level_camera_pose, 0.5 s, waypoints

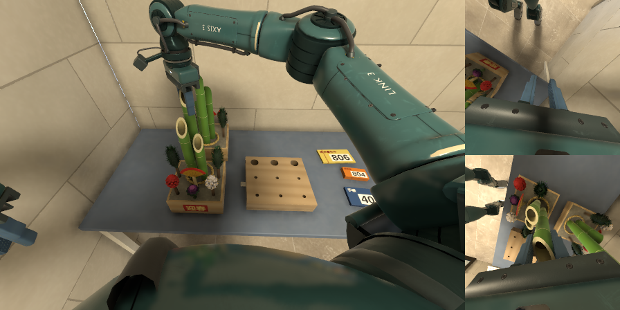R -132 266 452, -1 100 0, -57 0 82, 33. L -349 292 91, 1 100 0, -93 1 -37, 24. Base. Head -22 46. Camera 637, 0 72 70, 100 0 0
R467567363499600500443500582033 L413573273501600500407501463024 B500500500 E500500

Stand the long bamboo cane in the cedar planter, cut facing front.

R467573363500600501444499583030
